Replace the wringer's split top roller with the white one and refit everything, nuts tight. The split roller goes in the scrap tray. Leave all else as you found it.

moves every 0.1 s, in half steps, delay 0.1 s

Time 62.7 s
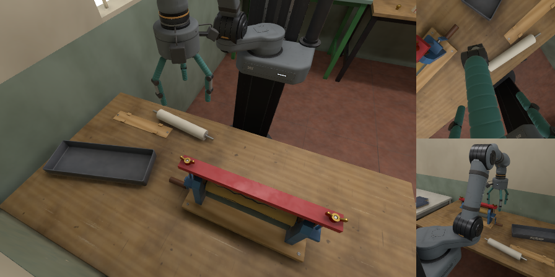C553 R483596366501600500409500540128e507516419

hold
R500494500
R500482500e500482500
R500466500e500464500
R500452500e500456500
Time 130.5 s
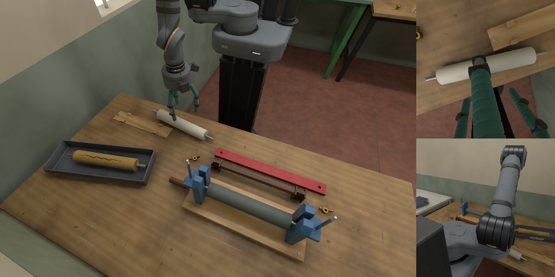C553 R471646400500600500400500502098e477516420

R491530500
R488552499
R489566501
R494562501
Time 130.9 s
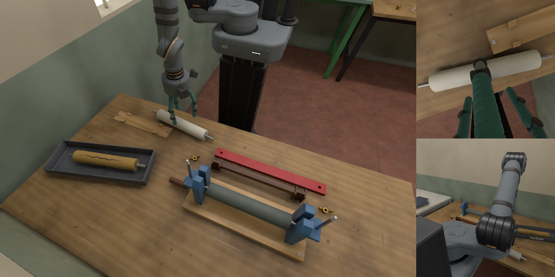C553 R469655400500600500400500502088e475522416

R497550499
R500538500
R500526500497500499460
R500514500499500498460
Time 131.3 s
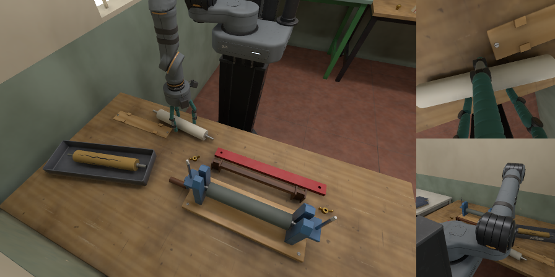C553 R469665400500600500400500502088e472532411

R500506500500500500460
R502502499500500500460
R501498502500500500460
R500498500500500500460
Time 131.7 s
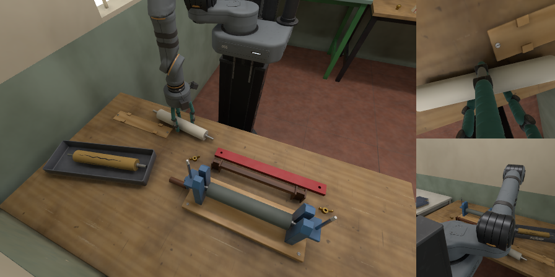C553 R469666400500600500400500502068e471534408

R500498500500500500490
R500498500500500500490e513508538
R500498500500500500490
hold
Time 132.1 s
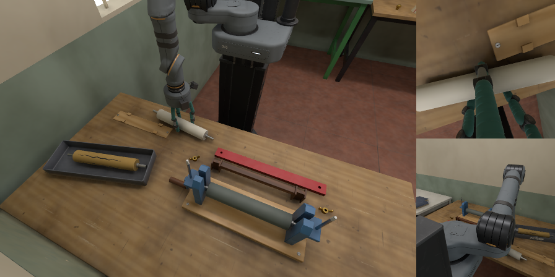C553 R469666400500600500400500502068e471534408

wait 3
Re514504540
Re515504542
Re515504542
R500496500
hold
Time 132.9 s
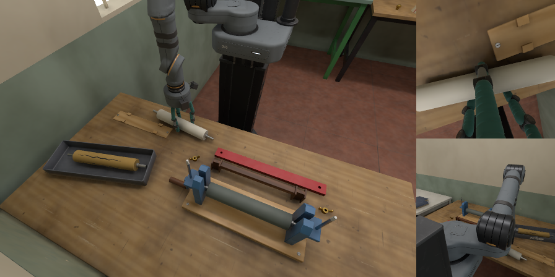C553 R469666400500600500400500502068e471534408

R500494500
R501480497e504484516
R502462490e514468522
R504444469
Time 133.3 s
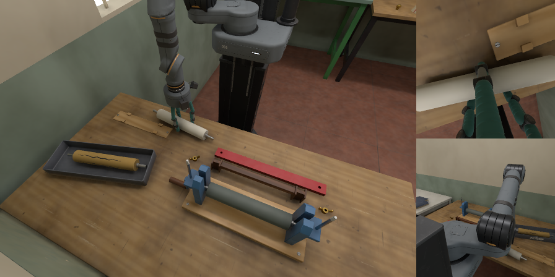C553 R469665400500600501400500502068e472533409

R505430445498496501500
R505426427
R505428423500496500500
R507430422498496501500
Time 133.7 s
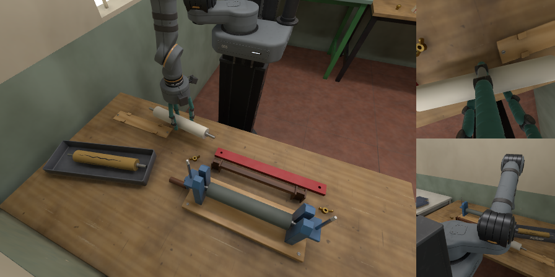C553 R470652390500600501400500501068e476522410

R506430420498496501500
R506432420498496501500
R507432419498494501500
R507432419
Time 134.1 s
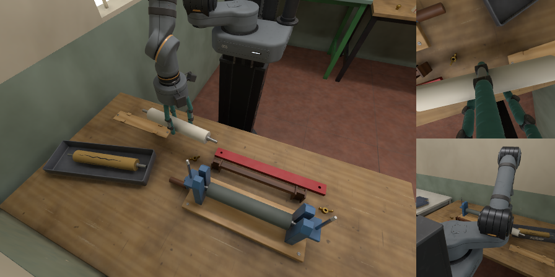C553 R471637372501600501400501497068e480516407

R507432419496496502500
R506434420498496501500
R506434420498496501500
R507434419498494501500
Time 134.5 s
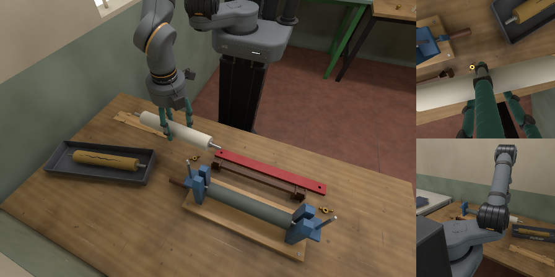C553 R473622354500600501400501494068e483515401

R507436419
R506442420496496502500
R505450427496496502500
R503472446
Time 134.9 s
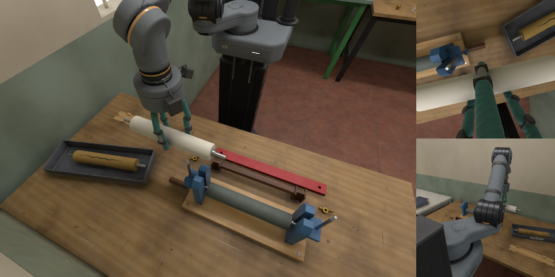C553 R475609336501600501400501490068e486517391

R503492467498498501500
R502498486
hold
hold
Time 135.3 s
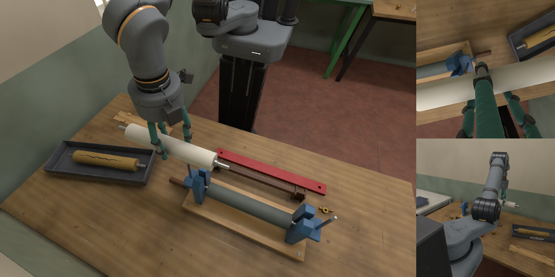C553 R475607328501600501401501489068e488521384

R501494502498500501500
hold
hold
B500501500
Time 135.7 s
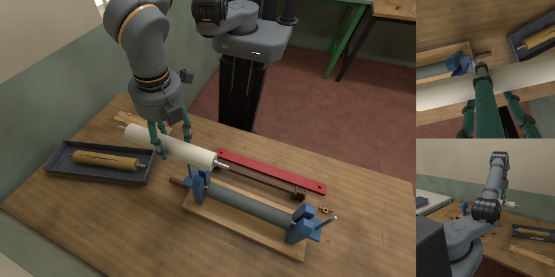C553 R475606328500600500401500489068e488521385

B500507500
B500519500
B500532500
B500544500
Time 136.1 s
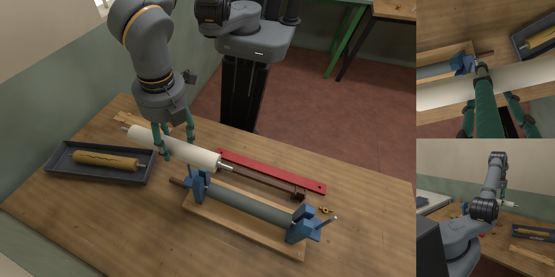C553 R479606326501600500401501489068e491521383

B499553500
B499558500
B500560500
B500560500
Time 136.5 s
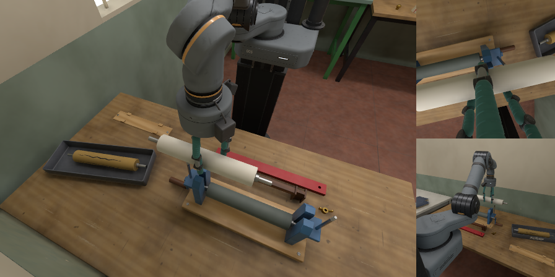C553 R502606316500600500401500489068e512521374

B499557500
B499550500
B500541500
B500530500
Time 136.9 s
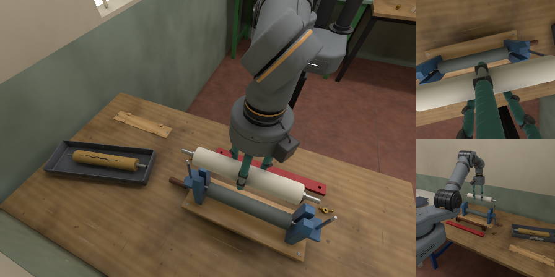C553 R525606306500600500401500489068e535521364

B500517500
hold
hold
hold
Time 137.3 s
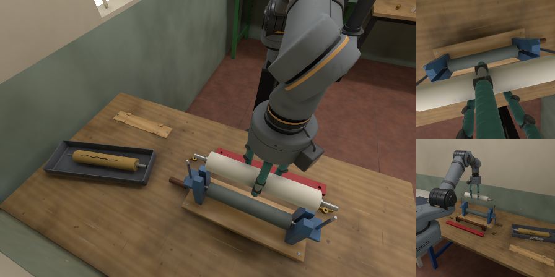C553 R530606304500600500401500489068e543521360

hold
hold
hold
hold
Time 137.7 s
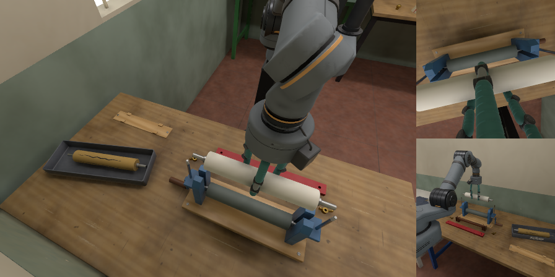C553 R530606304500600500401500489068e542521361

hold
R501510502
R501528502
R498550501
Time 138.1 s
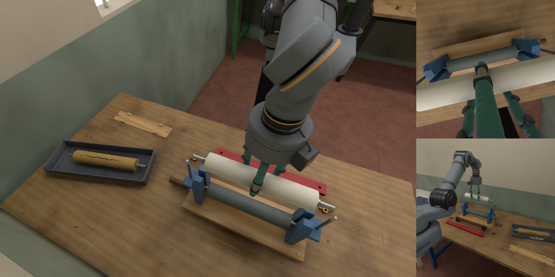C553 R530609304500600500401500489068e542521360

R496566502
R498566501
R500554500
R501542502
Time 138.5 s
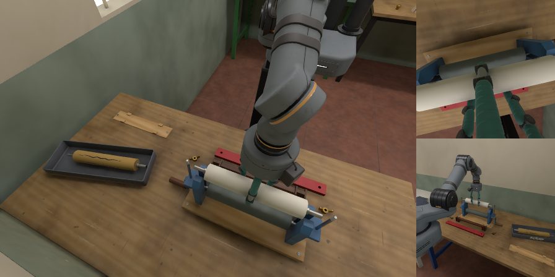C553 R529623304500600501401500489068e541527358

R501536502
R501532502
R501532502499500498500
R500528500
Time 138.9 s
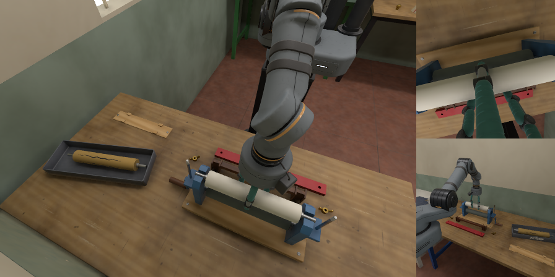C553 R529633304500600500401500489068e540531356

R498522501
R501510502
hold
hold
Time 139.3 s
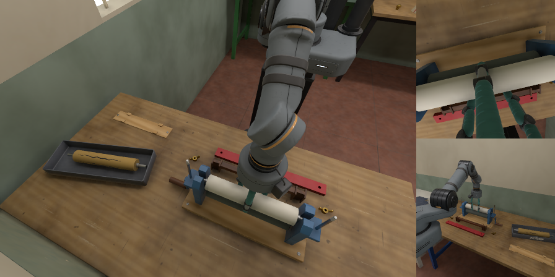C553 R529638304501600500401501489068e539535354

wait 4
R499494503
hold
hold
hold
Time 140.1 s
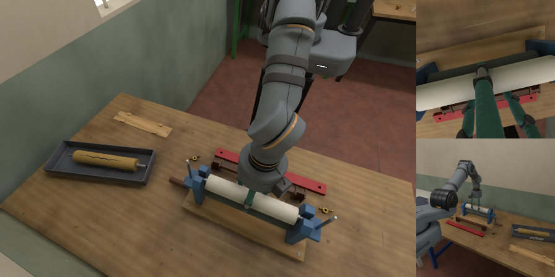C553 R529638304501600500401501489068e539534355

R500500500
R502504499
R502506499
R500506500
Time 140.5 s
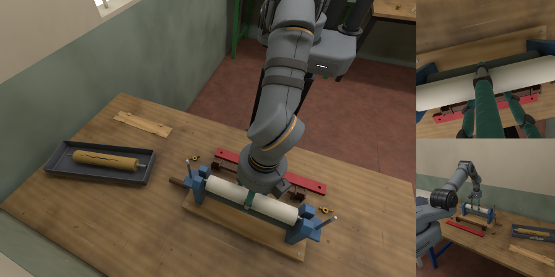C553 R529639304501600500401501489068e539535354

hold
hold
R500496500500500500500
hold
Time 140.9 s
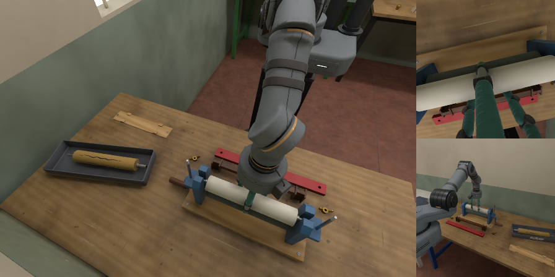C553 R529639304500600500401500489068e539535354

hold
hold
R501494502
hold
hold
